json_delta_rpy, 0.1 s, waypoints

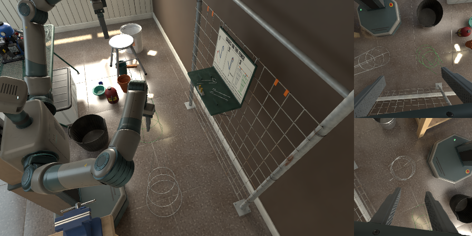R 533 -131 1114, -7 -2 -100, -81 58 5, 55. L 506 405 1357, 0 0 -100, 0 100 0, 128. Base. Camera 469 -735 1959, 24 56 -80, 93 -38 1

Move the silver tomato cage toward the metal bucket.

{"right": {"position": {"x": 9.1, "y": -18.6, "z": -59.6}, "rotation": {"roll": 1.2, "pitch": 1.6, "yaw": 18.8}}, "left": {"position": {"x": -0.3, "y": 0.1, "z": -0.1}, "rotation": {"roll": 0.1, "pitch": 0.0, "yaw": 0.0}}}
